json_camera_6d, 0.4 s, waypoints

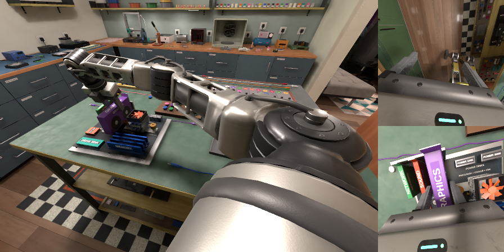R -314 -80 593, 6 53 85, 98 13 -15, 44. L -500 222 -80, 0 77 64, 57 -53 63, 110. Base. Head -55 40. Camera 436, 0 -77 -64
{"right": {"position": [-0.314, -0.080, 0.593], "rotation": [0.189, -0.839, 0.510, 0.980, 0.131, -0.147], "gripper": 0.044}, "left": {"position": [-0.500, 0.222, -0.080], "rotation": [-0.819, -0.368, 0.440, 0.574, -0.526, 0.628], "gripper": 0.110}, "base": [0.000, 0.000, 0.000], "head": [-0.958, 0.697]}

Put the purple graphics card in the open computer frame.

{"right": {"position": [-0.313, -0.104, 0.570], "rotation": [0.185, -0.834, 0.520, 0.981, 0.126, -0.147], "gripper": 0.041}, "left": {"position": [-0.500, 0.222, -0.080], "rotation": [-0.819, -0.368, 0.440, 0.574, -0.526, 0.628], "gripper": 0.110}, "base": [0.000, 0.000, 0.000], "head": [-0.958, 0.697]}
